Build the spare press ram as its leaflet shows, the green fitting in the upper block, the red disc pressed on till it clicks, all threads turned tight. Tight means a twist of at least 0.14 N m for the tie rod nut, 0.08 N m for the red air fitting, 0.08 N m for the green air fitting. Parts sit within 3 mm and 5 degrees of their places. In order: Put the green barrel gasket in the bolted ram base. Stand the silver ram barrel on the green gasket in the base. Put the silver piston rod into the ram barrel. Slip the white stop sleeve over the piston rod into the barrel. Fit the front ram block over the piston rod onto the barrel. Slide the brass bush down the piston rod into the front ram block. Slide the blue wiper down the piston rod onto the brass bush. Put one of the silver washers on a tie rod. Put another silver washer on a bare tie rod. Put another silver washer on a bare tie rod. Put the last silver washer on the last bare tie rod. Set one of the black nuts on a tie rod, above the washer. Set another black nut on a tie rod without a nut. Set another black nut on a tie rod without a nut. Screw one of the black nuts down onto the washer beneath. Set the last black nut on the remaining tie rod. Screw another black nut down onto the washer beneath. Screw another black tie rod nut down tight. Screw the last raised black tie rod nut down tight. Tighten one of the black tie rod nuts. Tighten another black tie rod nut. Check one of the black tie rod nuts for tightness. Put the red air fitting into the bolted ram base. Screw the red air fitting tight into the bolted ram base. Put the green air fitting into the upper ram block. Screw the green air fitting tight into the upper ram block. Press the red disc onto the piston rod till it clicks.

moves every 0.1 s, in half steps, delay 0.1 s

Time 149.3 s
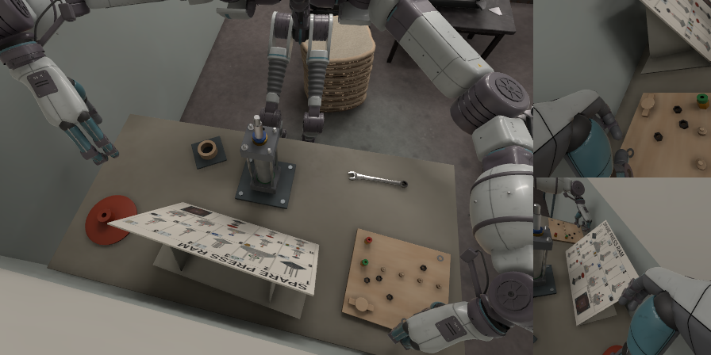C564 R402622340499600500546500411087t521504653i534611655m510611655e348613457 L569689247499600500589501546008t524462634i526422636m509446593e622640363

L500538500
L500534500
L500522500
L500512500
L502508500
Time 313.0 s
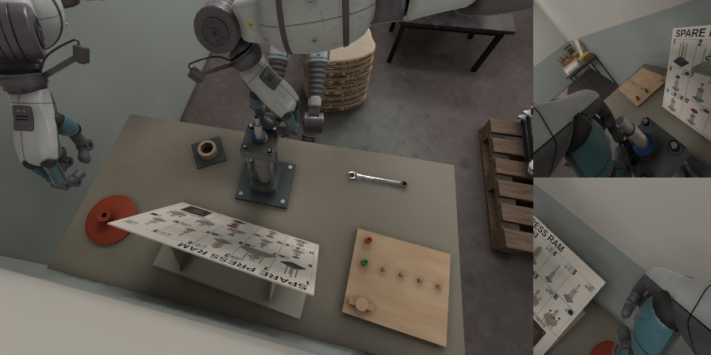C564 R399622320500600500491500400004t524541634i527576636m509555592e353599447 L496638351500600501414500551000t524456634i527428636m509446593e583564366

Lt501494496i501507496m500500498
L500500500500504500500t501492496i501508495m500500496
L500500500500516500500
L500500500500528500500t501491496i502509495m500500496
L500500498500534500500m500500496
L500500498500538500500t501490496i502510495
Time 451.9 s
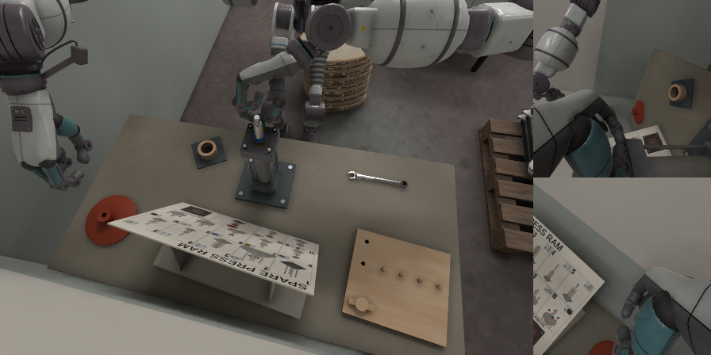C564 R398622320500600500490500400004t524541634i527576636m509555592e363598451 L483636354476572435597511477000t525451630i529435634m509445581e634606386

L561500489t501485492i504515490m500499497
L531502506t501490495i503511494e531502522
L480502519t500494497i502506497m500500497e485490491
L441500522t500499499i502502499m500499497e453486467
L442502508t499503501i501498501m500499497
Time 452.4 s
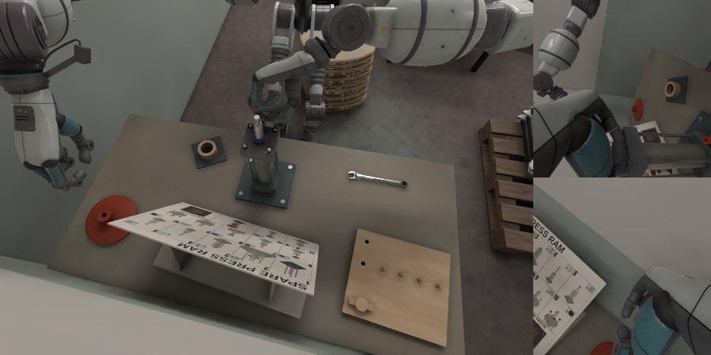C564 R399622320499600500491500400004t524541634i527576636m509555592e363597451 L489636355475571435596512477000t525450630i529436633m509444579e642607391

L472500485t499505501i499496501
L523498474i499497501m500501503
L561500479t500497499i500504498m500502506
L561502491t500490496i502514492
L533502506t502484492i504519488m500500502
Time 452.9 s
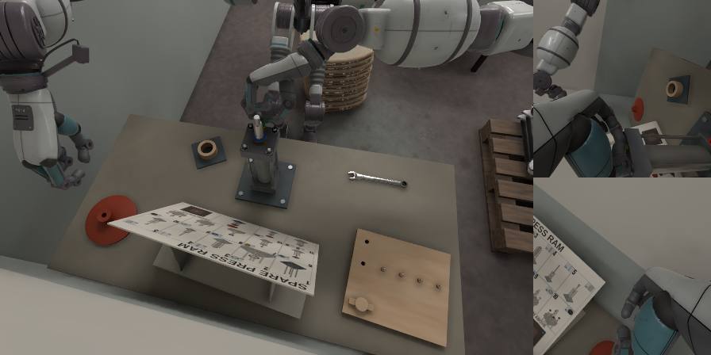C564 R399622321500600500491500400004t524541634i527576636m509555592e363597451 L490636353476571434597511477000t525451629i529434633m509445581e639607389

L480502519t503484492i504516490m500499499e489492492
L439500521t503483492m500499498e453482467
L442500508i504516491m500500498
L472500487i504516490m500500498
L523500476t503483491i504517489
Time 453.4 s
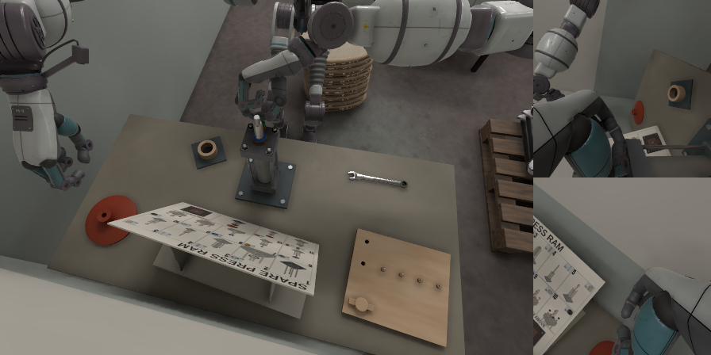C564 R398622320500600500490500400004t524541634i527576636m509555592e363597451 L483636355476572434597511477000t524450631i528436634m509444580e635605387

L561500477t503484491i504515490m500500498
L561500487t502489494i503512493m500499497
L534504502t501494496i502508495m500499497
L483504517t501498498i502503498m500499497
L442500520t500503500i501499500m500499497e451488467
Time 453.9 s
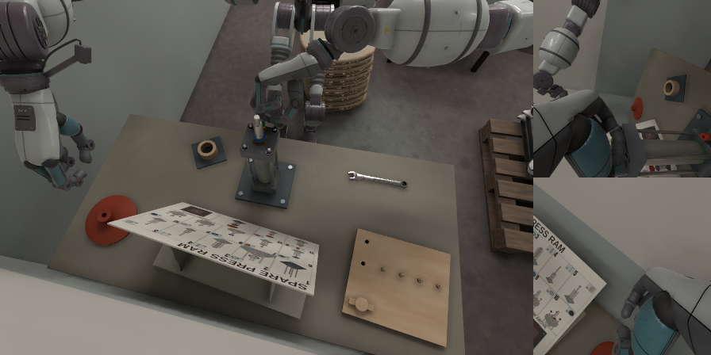C564 R400622320499600500491500400004t524541634i527576636m509555592e363597451 L493636354475571434597512477000t524450631i529436634m509443576e643607392

L442500508t500504501i500497501m500500501e449486466
L472500487t500504501m500502505e473494483
Re500496502 L523498476t500501500i500500499m500502508e518502511
L561500477t501491496i501509494m500502507e553510534
Re500508498 L561502489t501486493i503516490m500500503e553508534
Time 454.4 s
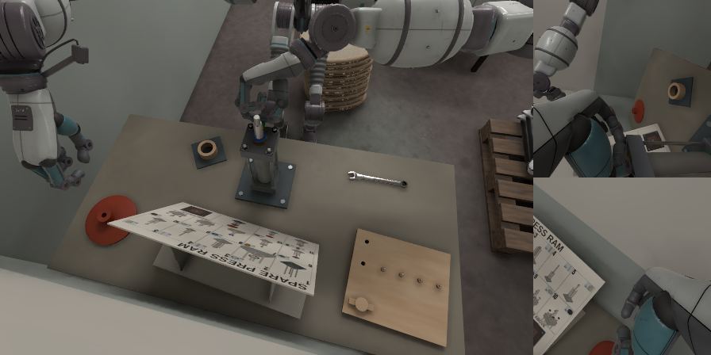C564 R398622321500600500491500400004t524541634i527576636m509555592e362597451 L486636354476572434597511477000t526449629i529433634m509445581e636605387

L533502506t502485493i503518489m500500499
L482504519i503516490m500499497
L440498520t503484491i504516490
L442500508m500499498
L472500487t503483491i504517490
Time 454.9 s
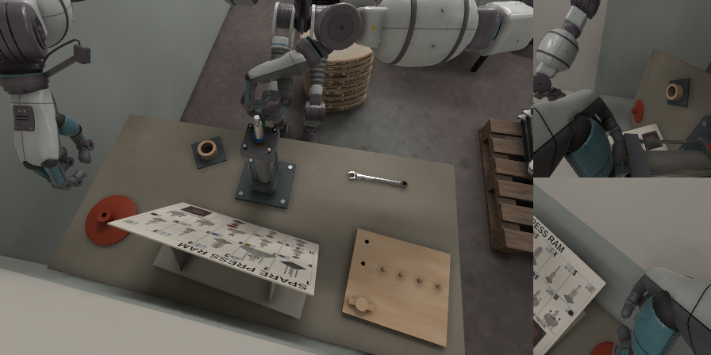C564 R399622320499600500491500400004t524541634i527576636m509555592e363598451 L485636356475572435597512477000t524450630i528436633m509444580e638606389

L523500476e520496514
L561500479t503484491i504515490m500500499
L561500487t502489494i503512493m500499497
L534504502t501493496i502508495
L482504519t501498498i502503498m500499497
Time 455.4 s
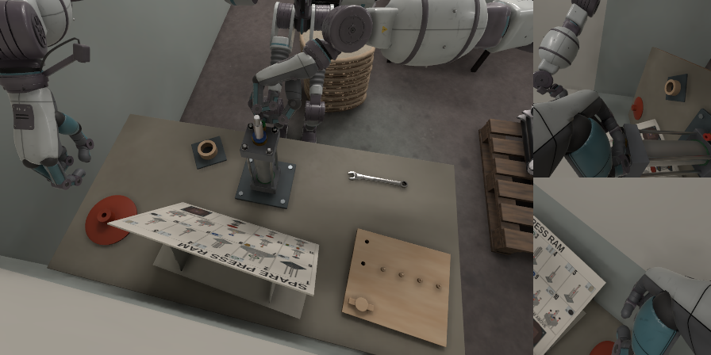C564 R399622320499600500491499400004t524541634i527576636m509555592e363598451 L493636353476571434597512477000t524450631i528436634m509443577e642606391

L439500521t500502500i501499500m500499497
L440500507t499504501i499497501m500501500
L472500487m500502505e473494483
Re500496502 L525500476t500501500i500500499m500502508e520496514
L563500477t501494497i502507496e552506536
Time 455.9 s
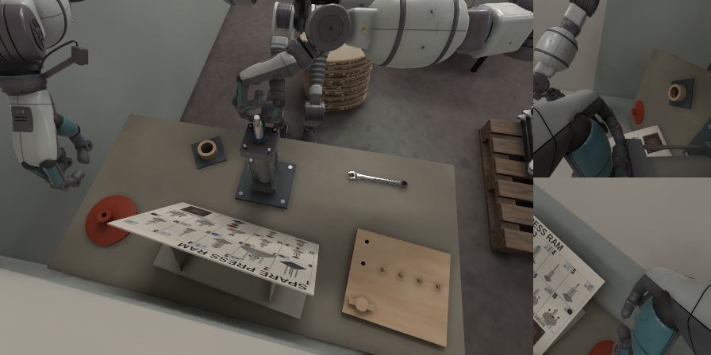C564 R398622320500600500490500400004t524541634i527576636m509555592e362597451 L483636354476572435597511477000t525452631i529433635m509444578e634606386

Re500502500 L561502489t499499499i501503497m499501505e552510536
L533500506t499508502i498493500m499501507e530500524
L499498518500496500500t499514503i497484502m500501509e498492502
L481492515500490498500t499514503i497485502m500500507e478490486
L476488510500484500500t499508502m500500504e467484480
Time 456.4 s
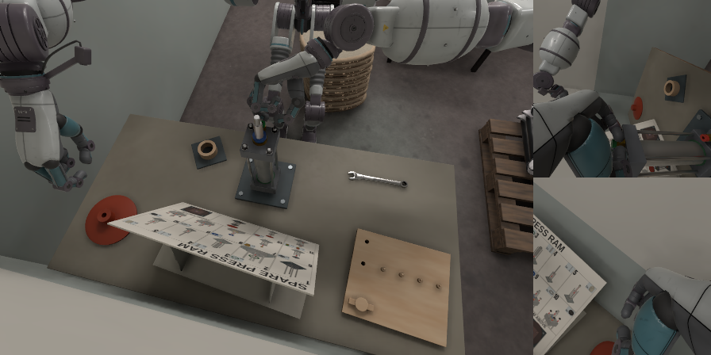C564 R399622320499600500491500400004t524541634i527576636m509555592e363598451 L492635354477571434597512479005t524460632i528424635m509446590e643606392

L481490507500478500500t500502501i499498500e465486477
L486490499500476500500
L489494494500478500500i500501500
L492498486500480500500t500499500i500501500
L495500481500484500500
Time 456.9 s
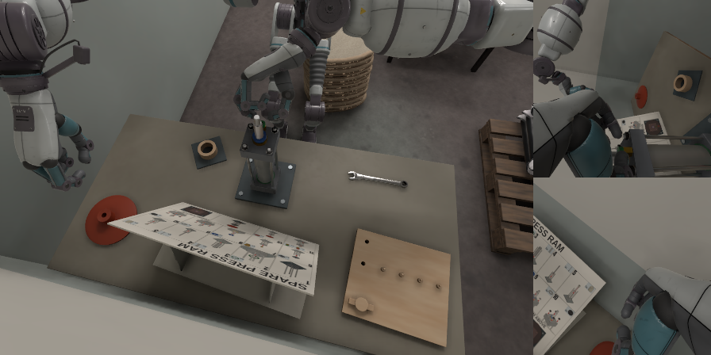C564 R399622320499600500491500400004t524541634i527576636m509555592e363598451 L488633354490572431599512497011t524464633i526419635m509446593e634603387

L496502479498490500500i500501500
L495504481
L496506487
L499508496500500500500t500499500
L500506500
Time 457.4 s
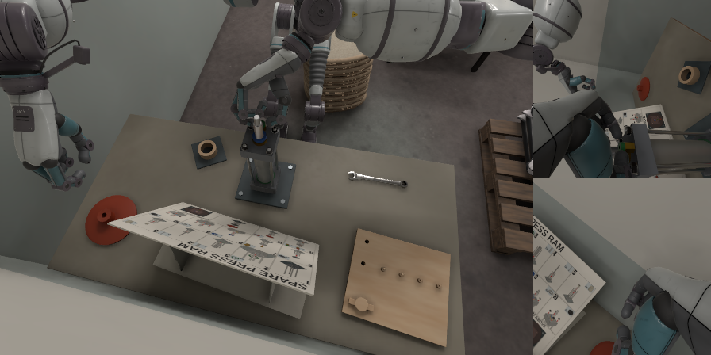C564 R399622320499600500491500400004t524541634i527576636m509555592e363598451 L487634350494571430599511503010t524464633i526420635m509446593e630603384

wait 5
L502498500
hold
hold
hold
L502500500
Lt500499500i500502500
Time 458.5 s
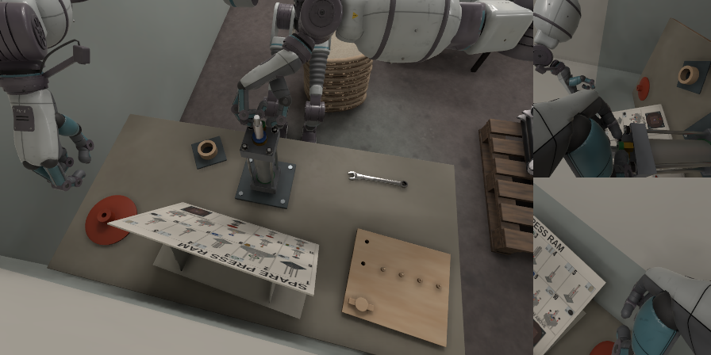C564 R399622320500600500491500400004t524541634i527576636m509555592e363598451 L487635350494571430599511503009t524463633i526420635m509446593e630604384

L502500500t500496500i500505500
hold
Lt500496500i500505500
Li500505500
Lt500502500i500505500
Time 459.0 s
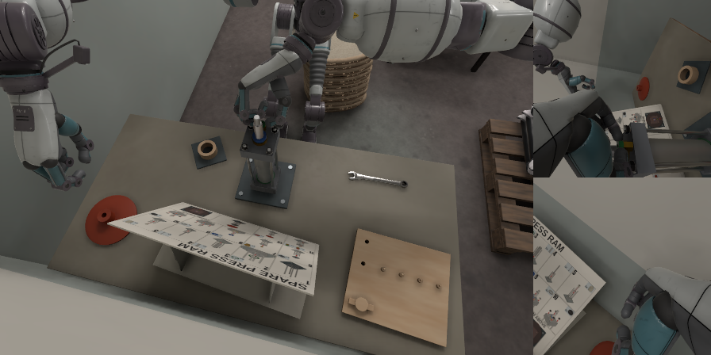C564 R399622320500600500491500400004t524541634i527576636m509555592e363598451 L488635350494571430599511503003t524459634i527426635m509446593e631604385

L500500500500502500500t500501500i500501500
Lt501493496i501507496m500500498
Lt502484493i503513492m500500496
Lt503480490i504518489
L500500500m500500496
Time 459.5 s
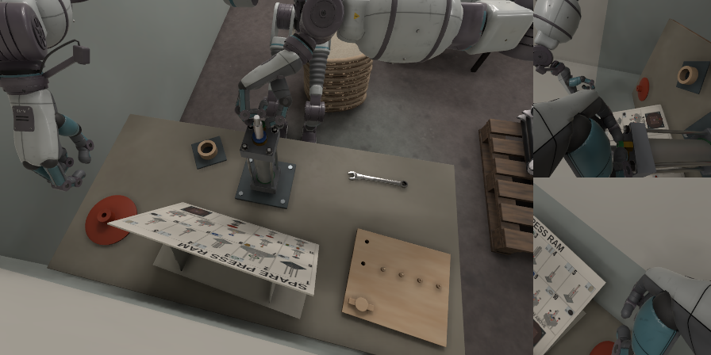C564 R399622320499600500491500400004t524541634i527576636m509555592e363598451 L488635350494571430599511503000t524458633i528429635m509446590e631604385

Lt503479489i504519489m500500496
Lm500500496
L500500498500502500500m500500496
L500500498500512500500m500500496
L502502498500524500500
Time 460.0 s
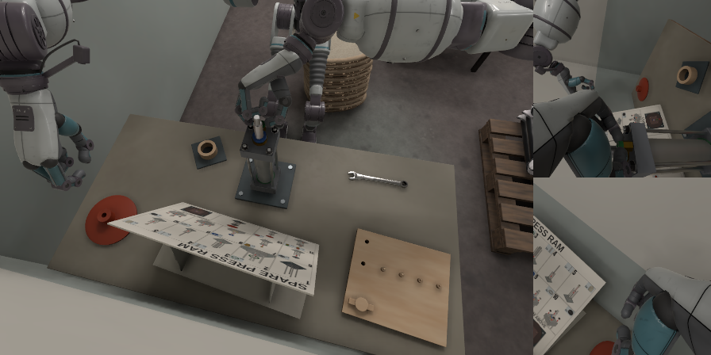C564 R399622320500600500491500400004t524541634i527576636m509555592e363598451 L488635350493571430599511501000t523458633i527430635m509446583e631604385

L502502498500530500500m500499497e531506518
L502502498500532502500
L500502498500532502500
L500502498502532502500m500499498
L500502498502526500500
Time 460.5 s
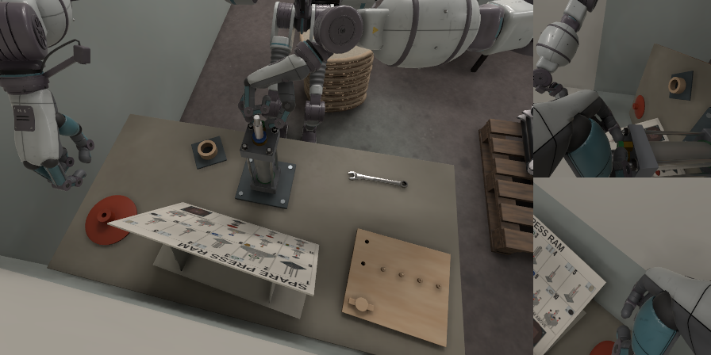C564 R399622320499600500491500400004t524541634i527576636m509555592e363597451 L487635350475571434596511475001t524458633i527429635m509445580e637605388

Re500502500 L500502498500516500500e509500506
L498502500500512500500
L498502500500512500500
L498504498502512502500
L498504500502512502500
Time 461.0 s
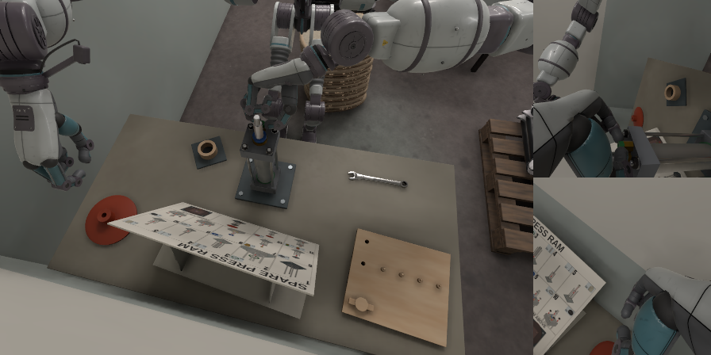C564 R399622320499600500491500400004t524541634i527576636m509555592e363597451 L487634350466571438592511462001t525458633i527429635m509444578e640605390

L498504500500512500500
L498504500500512500500
L498504500500510500500e500506498
L498504500500510500500e500504498
L498504500500512500500e498508498
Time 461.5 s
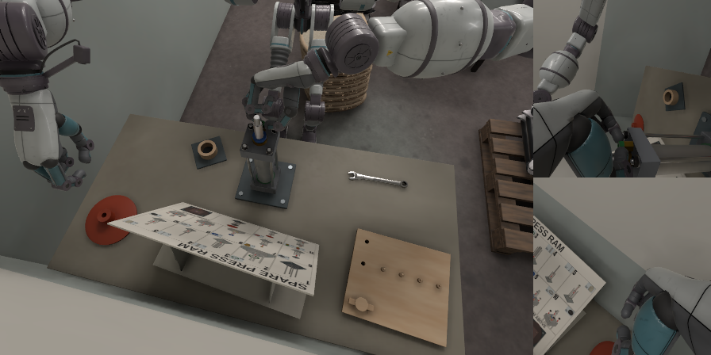C564 R399622320499600500491500400004t524541634i527576636m509555592e363597451 L487634351460571442588511454001t525458633i527429635m509444578e640608390

L498504500500512500500
hold
hold
hold
L500500500500500500500
hold
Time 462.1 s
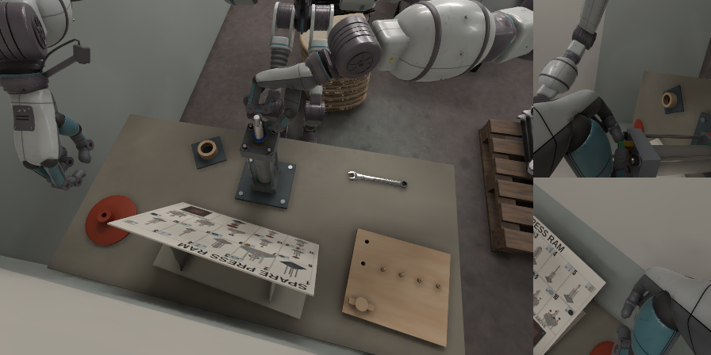C564 R399622320499600500491500400004t524541634i527576636m509555592e363597451 L487634351457571444585511449001t525458633i527429635m509444578e640609390

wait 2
L498502500t501487494i503512494
Lt500498499i500502499
L498504500502502500500t500501500i500499500
hold
L498504498t500501500
Lt500501500i499499500
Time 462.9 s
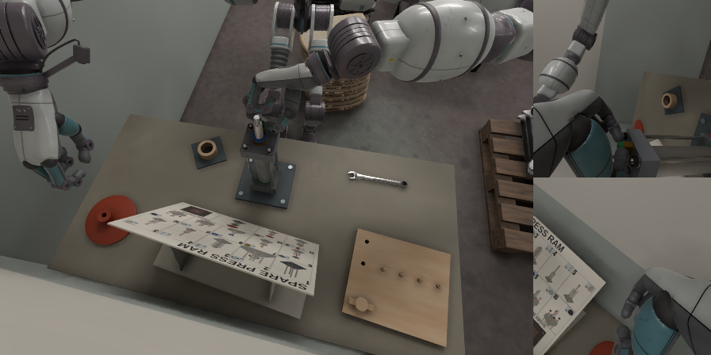C564 R399622320499600500491500400004t524541634i527576636m509555592e363597451 L487634351457571445585512449003t525459634i527428636m509444578e640609390

Lt500505500i499496500
Lt500507500i499492499m500501506
Lt500505500i499493500m500501507
Lt500501500i500497500m500500507
Lm500500507
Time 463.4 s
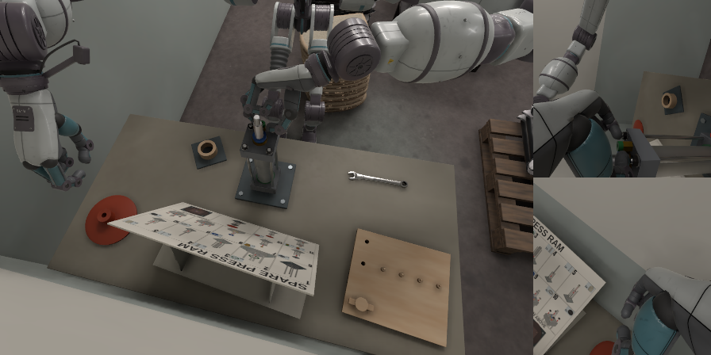C564 R399622320500600500491500400004t524541634i527576636m509555592e363597451 L487635351457571445585512449012t524465633i526420635m509445584e640610389

Lt500499500m500500507
Lm500501505
Lm500500503
hold
hold
R492516501497508493500t500497500i499502500 L512494514
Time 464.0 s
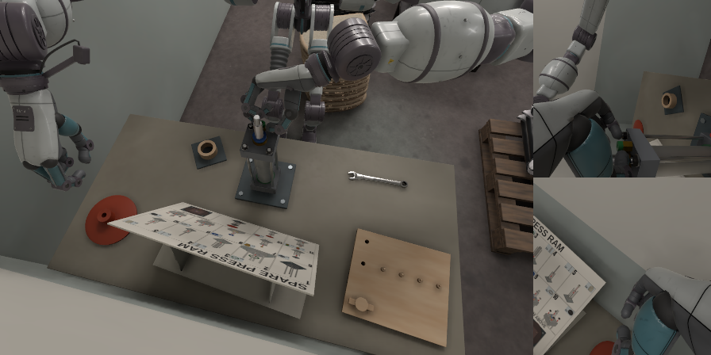C564 R399622320500600500491500400004t524541634i527576636m509555592e363597451 L487635351457571445585512449011t524464633i526421635m509445593e640610389

R482534501493518484500t501494500i499506500 L524488527
R467556502491530474500t501491500i499509500 L539482531504494499500t500499500
R459570501488536465500t501489500i499510500 L553480524509486496500t500499500e538480535
R453584502485542461500t500489500i499510500 L571480501520472491500e543468542
R453590502483546458500t499489504i498510504 L585482481528460489500e537468541
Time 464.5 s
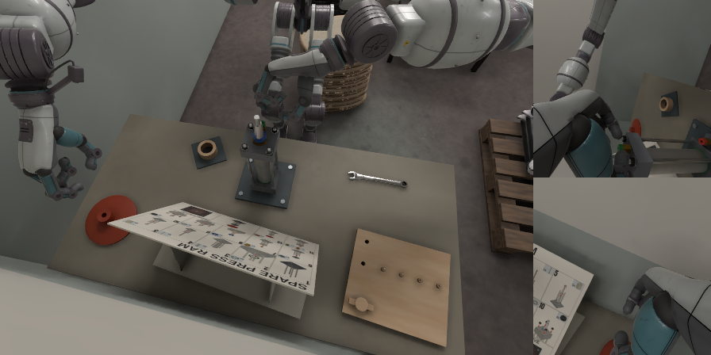C564 R393634320519598490468497405021t525530634i525587636m509555592e358605457 L496631356462574445589512455010t524463633i526421635m509445593e647608395

R453594504483546458500t499493505e471552560 L593482470531454487500e535468541
R455592502481546460500e475548559 L595482468531452487500e530470538
R455590504472546464500t499499501e477548561 L597482467533452488500e525476533
R458596507467546470500e481552560 L597484467533452488500e519482528
R460590505466544474500 L593482468532456494500e523486531
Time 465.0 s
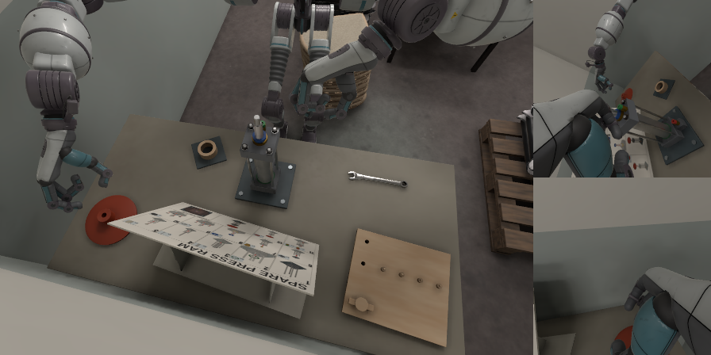C564 R382657319540582459431498427034t523521638i524595640m509555592e351618472 L522628349491591459600509498010t524463633i526421635m509445593e656601405

R467584504466542476500 L589484469531458499500e525494531
R469582504467540478500 L594488466532456504500e528502534
R471580503469540478500 L598486465531454506500e528506534
R475568502473534481500 L597486467530454505500e526504533
R482548501478524486500 L589486469528458503500e520502526
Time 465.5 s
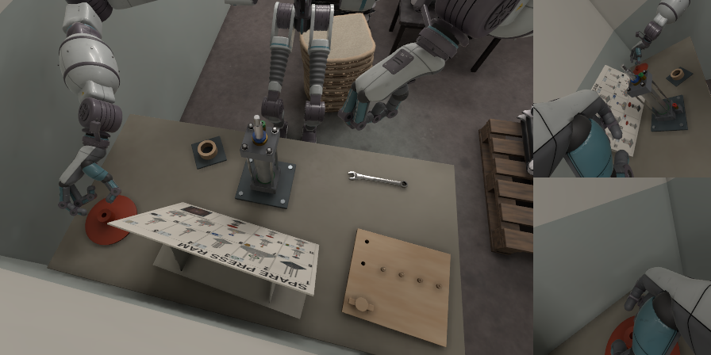C564 R373678319535557426410499457033t523521638i524595640m509555592e349630481 L547624341500599485592506538010t524463633i526421635m509445593e663600414

R490526500487514492500t501500500 L571490476524468502500e510508512
R496510499 L552494483518476501500e506514503
L528498489510486500500e501514496
L511498496e500506498
hold
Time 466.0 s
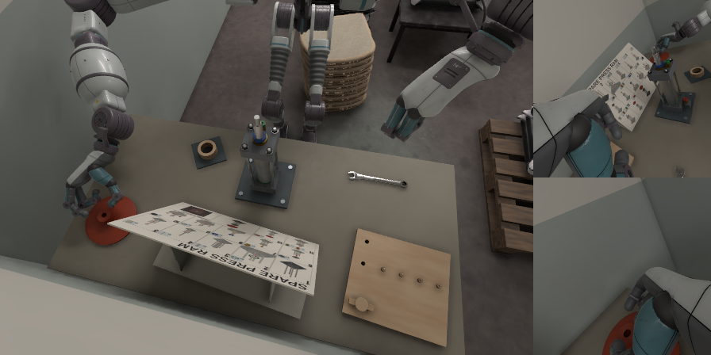C564 R371682319531550419406501465033t524521638i524595640m509555592e349635481 L561622337499600501581500559010t524463633i526421635m509445593e667603418

hold
R502514490
R505530483500500502500
R505538483
R502534490
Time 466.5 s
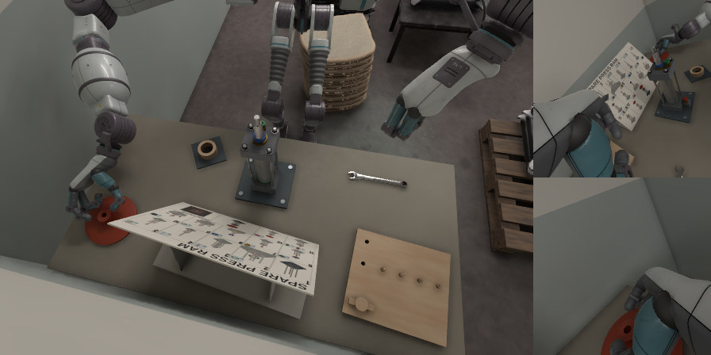C564 R372686317531550419406500465033t524521638i524595640m509555592e350637478 L561622337500600501581499559010t524463633i526421635m509445593e667603418

R501530496
R502528498
R502516498m499500501
R502508498m499500502
hold
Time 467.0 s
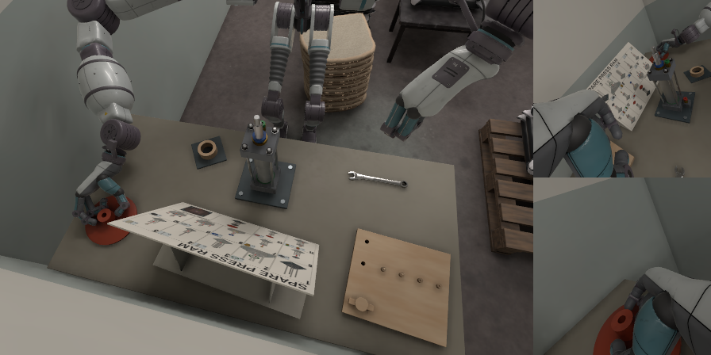C564 R372692316530550419406500465033t524521638i524595640m508555592e351640476 L561622337500600501581499559010t524463633i526421635m509445593e667603418

Rt500502497i500498497
Rt500505495i501495495m500500501
Ri501495496
Rt500503498i501496499
Ri500496500
Rt500501500i500495500
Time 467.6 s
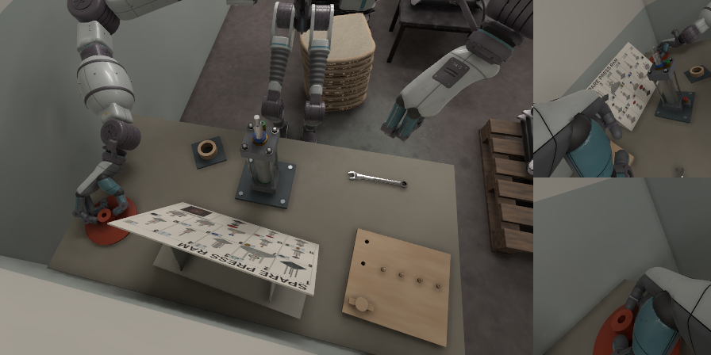C564 R372692316530550419406500465025t524526633i525589635m508554592e351640476 L561622337500600501581499559010t524463633i526421635m509445593e667603418

Rt500502500i500495500
Rt500505500i500495500
Ri501495500
Rt501503499i501497499
Rt501511496i502489495m501500497
Rt502518493i503482491m501500496
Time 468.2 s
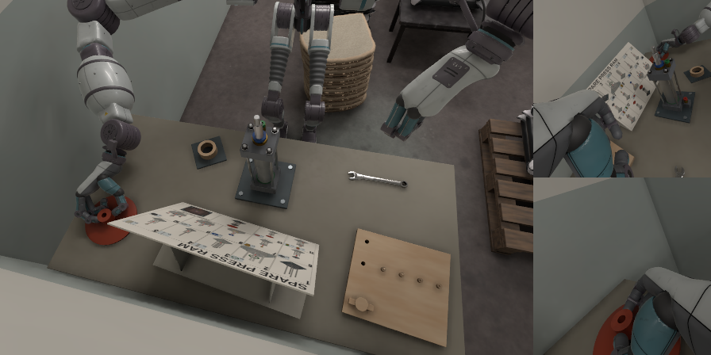C564 R372692316530550419406500465020t524529633i526584636m508554592e351640476 L561622337500600501581499559010t524463633i526421635m509445593e667603418

Rt502520493i504480491
Rt502521493i504479490m500500496
Rm500500496
Rm500500496
Rm500500496
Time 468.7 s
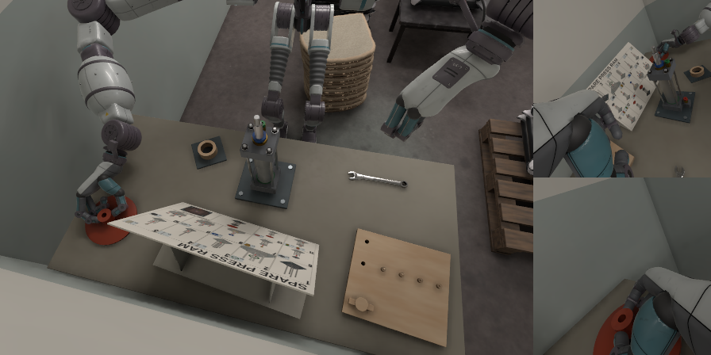C564 R372692316530550419406500465017t525531633i526583635m509555585e351640476 L561622337500600501581499559010t524463633i526421635m509445593e667603418

R500498498
R500482498m500500496
R500466498
R504448501500500502500
R511438506497500508500i504477488m500501498
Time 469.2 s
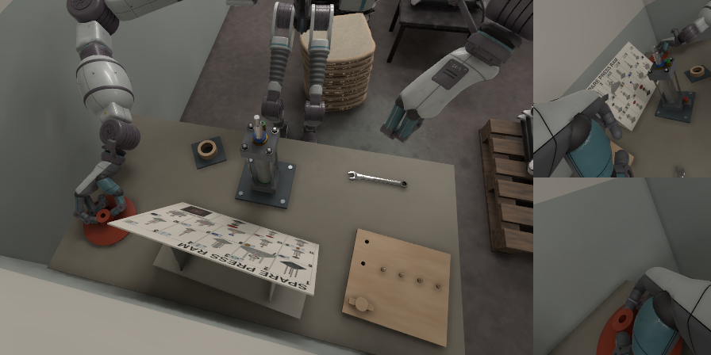C564 R372690315530550419406500465017t522532633i526584636m509555580e351640476 L561622337500600501581499559010t524463633i526421635m509445593e667603418

R526422513493498517500e497482506
R538414513489496526500e497480504
R548408513486496532500e497484504
R554408516485496536500e500490498
R556406516485496536500e500490498
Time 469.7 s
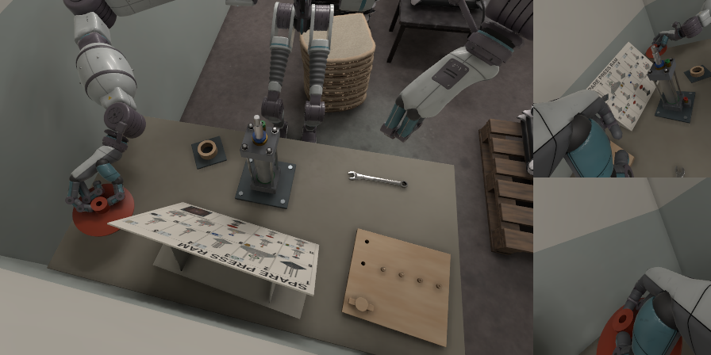C564 R380671318522548415409478464017t522532633i525584636m509556578e350636478 L561622337500600501581499559010t524463633i526421635m509445593e667603418

R554404516483496536500e501490496
R554404516481496535500e501490494
R554406516481496535500e501490492
R554408514483496536500e502490490
R554408514483496536500e502490490
